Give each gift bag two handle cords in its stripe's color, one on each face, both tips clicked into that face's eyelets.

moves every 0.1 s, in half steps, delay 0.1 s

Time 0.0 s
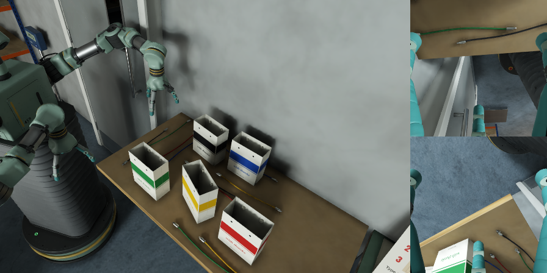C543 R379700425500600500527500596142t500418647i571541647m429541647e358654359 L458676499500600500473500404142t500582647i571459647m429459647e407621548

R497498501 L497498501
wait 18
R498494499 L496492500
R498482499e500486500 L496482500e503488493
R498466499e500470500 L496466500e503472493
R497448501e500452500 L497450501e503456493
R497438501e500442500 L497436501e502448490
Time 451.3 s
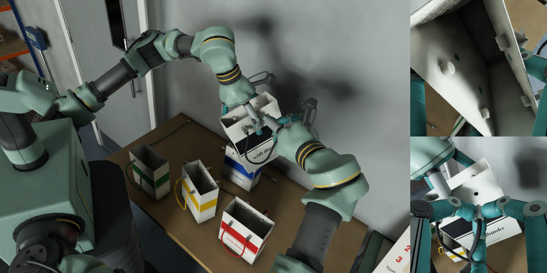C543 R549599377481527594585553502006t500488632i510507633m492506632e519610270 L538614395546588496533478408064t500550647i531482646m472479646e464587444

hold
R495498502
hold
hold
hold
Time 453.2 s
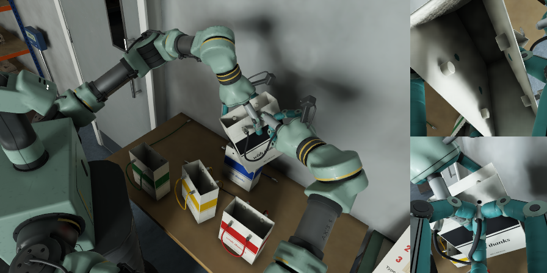C543 R548600382471523593582555512006t500488632i510507633m492506632e522613277 L538614395546588496533478408064t500550647i531482646m472479646e464587444

R491500511500498500500
R492500510
hold
R495498507
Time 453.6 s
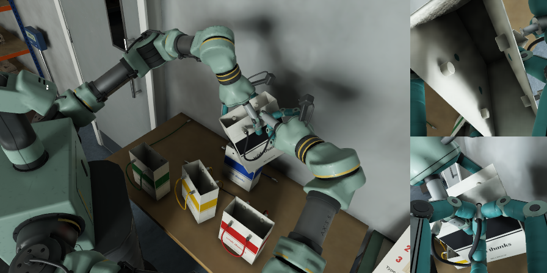C543 R547600384469523592582555514006t500488632i510507632m492506632e522613279 L538614395546588496533478408064t500550647i530481646m472479646e464587444

hold
hold
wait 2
R494498504 L496496500502502501500
R493498508 L497496501503504499500
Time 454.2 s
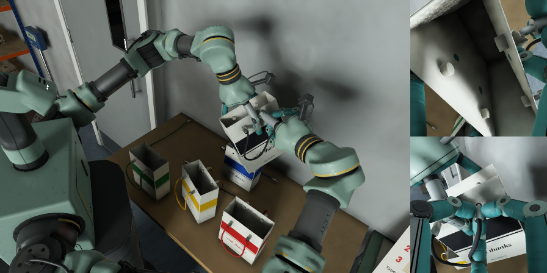C543 R547600384469523592582556514006t500488632i510507632m492506632e522613280 L538614395547588496533478408064t500550647i530481646m472479646e464587444

R490500513 L499496504504506500500
R489500517 L498496506507510499500
R488502523 L498496506509512499500t499488498i502509499m501508499
R487504527 L498494506511514500500
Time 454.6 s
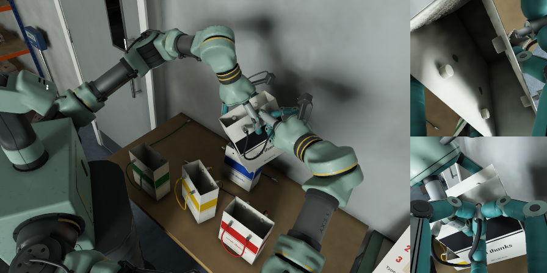C543 R547601385470523593582555513007t500488632i510507632m492506632e522613280 L538614395546588496531479407065t500549647i530479646m470479646e464587444

R486504529 L499494504511514500500
R484504530e504498523 L499492502511514500500t499489499i501513499m504508498
R484504528e504496523 L499492497509512499500
R482506527 L498492495508510501500t499488499i501515499m506508498
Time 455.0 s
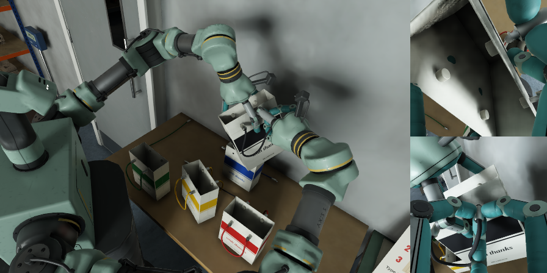C543 R546601388470522593582555513007t500488632i510507632m492506632e523613282 L539614398546589497525484405067t500547646i530476646m469478646e463586445

R484506524 L497494492506508500500
R485506522 Lt500492499i495512498m507509498
hold
hold
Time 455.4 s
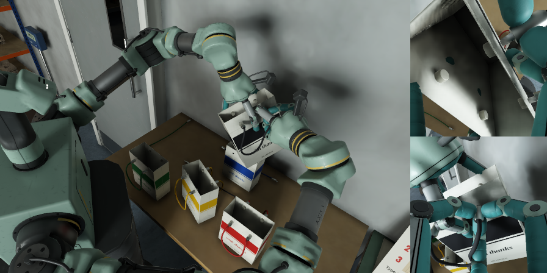C543 R546601390470522593582555513007t500488632i510507632m492506632e523612282 L539614399546589497523485404067t500545646i530473645m468476646e463586445

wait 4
R484504517
R484504519
R483506521
hold
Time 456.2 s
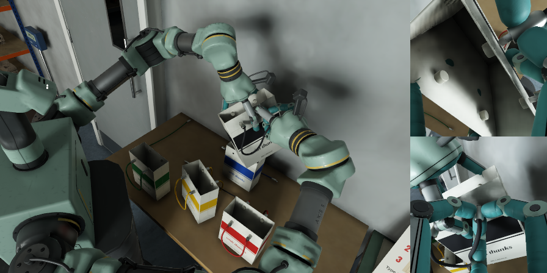C543 R546601390470522593582555513007t500488632i510507632m492506632e523612282 L539614399546589497523485404067t500545646i528472645m468475646e463586445

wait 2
R485504516
R487502510 L498494484504504500500
R490500498 L498494484502502501500
R494498489 L496494483502498501500
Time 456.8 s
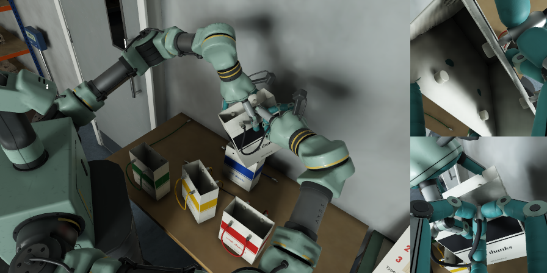C543 R546601390470522593582555513007t500488632i510507632m492506632e523613282 L539614398546589497523484404068t500545646i528471645m468475646e463586446

R497496481 L495494485500496500500
R500496478 L496496488500496500500t500491499i496512499
R499496480
R499496487 L495498496500498500500i496508499m505507499
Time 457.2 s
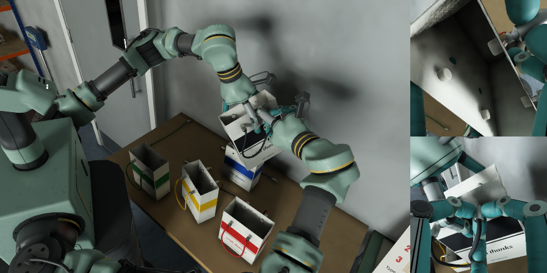C543 R546601386469523592582555514006t500488632i510506632m492506632e523613281 L539614396546589497525483405066t500547647i529476645m469478646e464586444

hold
Li496505499m503507499
hold
hold
Li496505499m502508499
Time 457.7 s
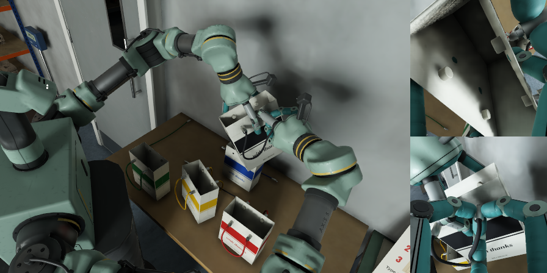C543 R547601385469523592582556514006t500488632i510506633m492506632e522613280 L539614396546589497526484405065t500548647i528477645m470478646e464586444

Rt500509492i486491486m513491486 L497498503500500500500
Rt500493498i503501496m495501497
Rt500481501i516509500m482509501
Rt500479502i519511501m479511501 Lt500488498i497503499m502509498
Rt500486502m483510502
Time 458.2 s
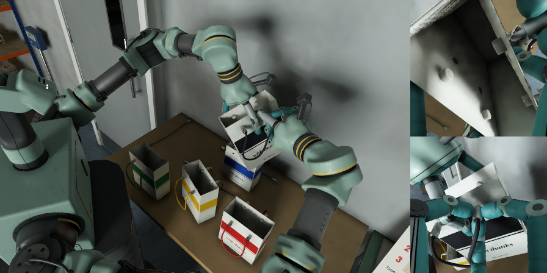C543 R547601385469523592582555514017t500481631i513508630m488507630e522613280 L539614396546589497526484405065t500549647i527477645m470479646e464586444

R496498500t500495500i507504501m493504501 L496496500
hold
Rt500501500
L496496500
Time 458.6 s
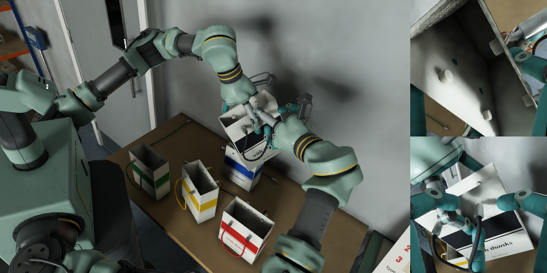C543 R547601385469523592582555514049t500467633i528516633m472516633e522612280 L539614396546589497526484405065t500548647i526476645m469479645e464586444

Ri499500500
R496498500
R498496495
R502494479 L495498502m503509499
R506490459 L495498507
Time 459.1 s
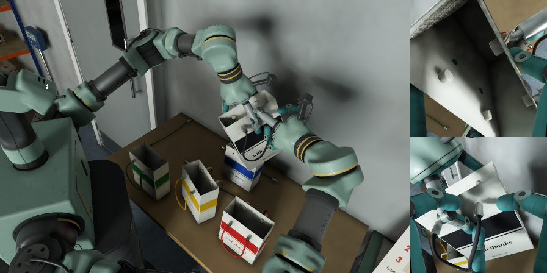C543 R547601384469523592582556514048t500468633i527516633m472516633e522613280 L539614396546589497526484405065t500548647i526476645m469479645e464586444

R507492440498500495500 L491500518498498499500
R504500431494502487500 L487502532497496501500
R490522429483502472500 L479502552492486503500
R472544431473502455500 L476502570488474508500
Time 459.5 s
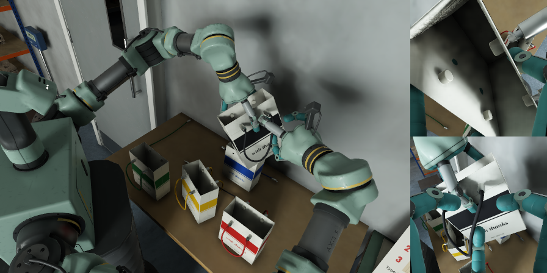C543 R549600374471526592584552512048t500468633i527516633m472516633e521612274 L538614399546589497527483405065t500548647i526476645m469479646e463586446

R451568429462500439500e460468417 L470500585480456513500
R440586424454498426500e453466412 L470500591476442516500
R435596420446496420500 L469498593473432519500i499505500m503510499
R434600417442492419500t500503500i497498500m504498500 L469496593473428519500
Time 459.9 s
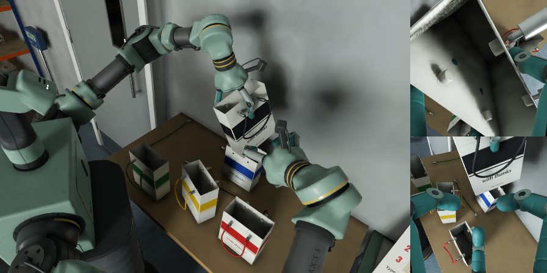C543 R542614361486553583598520504048t500468633i527516633m472516633e514608259 L533615413539592498552476418065t500548647i526476645m468479646e458588453

R436600418440490420500t500502500i497498499m504498499 L469496593475426520500
R435602420438486423500t500508496i489493494m511494494 L469496593475426518500
R440594429440486430500t500499500i498499499m502499499 L469498593479424520500
R446582437446488442500t500500501i501500502m499501502 L469498593479424520500
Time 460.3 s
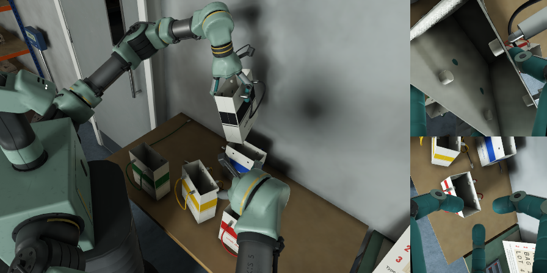C543 R532633346514579559596475511034t500473631i521512630m479512630e505603247 L528615429529596498584473453065t500548646i526476645m468480646e453587458

R458560453457490457500m496502503 L469498593483424521500
R472540467471492471500 L471500594485424520500
R485520483484496485500 L472512592488422519500
L470530591491422518500
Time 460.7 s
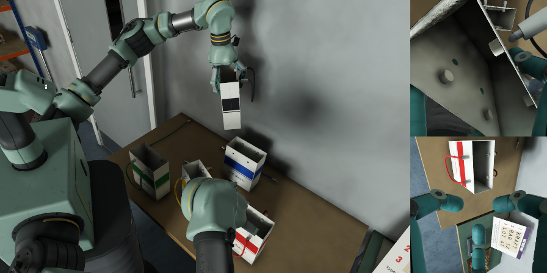C543 R526643338533585541586455525040t500471633i524514633m476514633e502600244 L523615446518598499598482498065t500548646i526476645m468480646e450586460

R496500499498500499500 L470564591493422519500e497542529
L470594591494424519500e498564538
L472622586495428517500
L474636576498436514500
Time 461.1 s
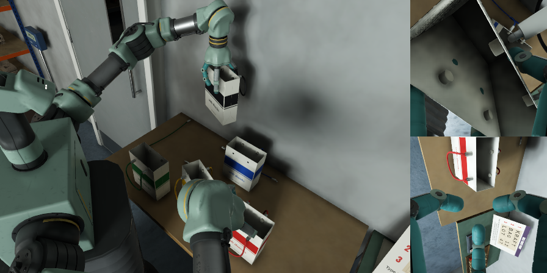C543 R526644337534586539586455525040t500472633i524514633m476514633e502599244 L519627461507600499590494544065t500548646i526476645m468480646e448592465

L479644558500450511500
L482646538501466509500i500506500
R496496499 L490646520500482504500
L493646506
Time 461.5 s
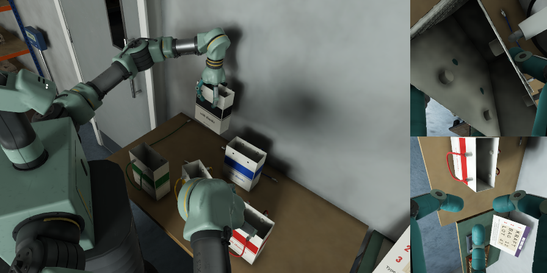C543 R526644337533586539586455526040t500472633i524514633m476514633e502599244 L515653472500600500573500568065t500548646i526476645m468480646e446607473

L496646499
L497644497
L496634499
L498616499
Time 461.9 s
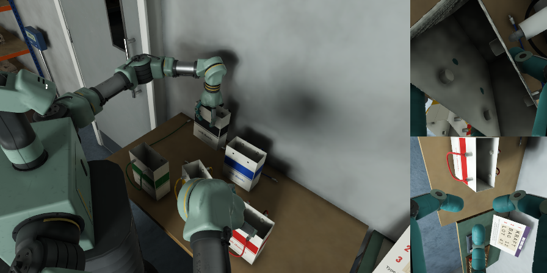C543 R526644337533586539586455525040t500472633i524514633m476514633e502599244 L515678472499600500572500569065t500548646i526477645m468480646e445623477

L498592499
L496568499
L497548497
L496534499t500491499i500504500m503505499
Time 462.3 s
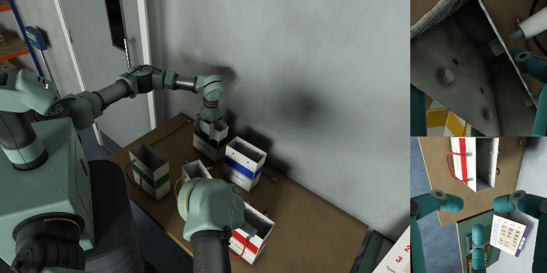C543 R526644337533586539586455525040t500472633i524514633m476514633e502599244 L515695472500600500572500569065t500548646i526477645m468480646e444634477

L498524499t500497500i500501500m501502500
L498514499t500501500i501500501m499500501
Lt500502500i502499501m498499501
Lt500503500i503499501m497499500
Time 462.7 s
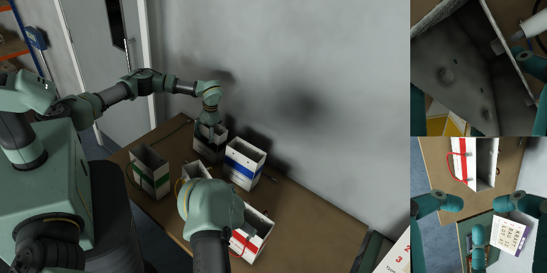C543 R526644337533586539586455525040t500472633i524514633m476514633e502599244 L515699472500600500572500569068t500551647i527476646m468479647e444637477

Lt500503500i504498500m496499500
L498498499t500511500i520493501m483492500
Lt500521499i530490500m472487499
Lt500520499i529490500m474487499
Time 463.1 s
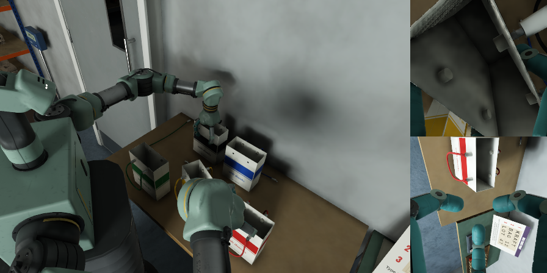C543 R526644337533586539586455525040t500472633i524514633m476514633e502599244 L515700472500600500572500569089t500559647i538471647m458474647e444638477

Lt500510500m485492499
Li509497499
hold
Lt500499500i502500500
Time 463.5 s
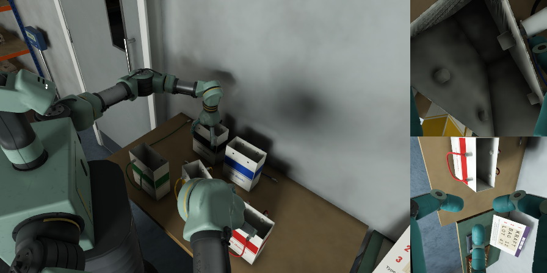C543 R526644337533586539586455525040t500472633i524514633m476514633e502599244 L515700472500600500572500569129t500574647i562463647m438464647e444638477

hold
hold
hold
R499498497 L499496497
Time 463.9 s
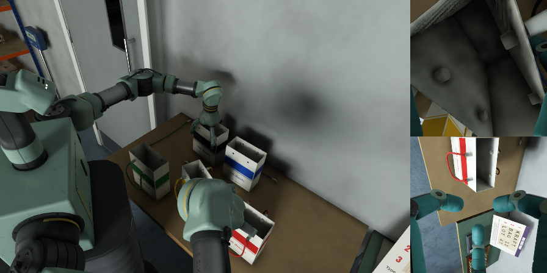C543 R526644337533586539586455525040t500472633i524514633m476514633e502599244 L515700472500600500572500569130t500573647i563463647m437464647e444638477

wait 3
R498498499
hold
hold
L496482499
